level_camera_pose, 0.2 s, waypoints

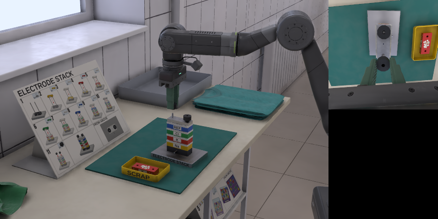R 29 551 1507, 0 100 0, -45 0 -89, 24. Camera 739, 0 35 94, 100 0 0
R507638627500600500455500411024

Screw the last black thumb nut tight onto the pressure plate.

R507640627500600500455500411019
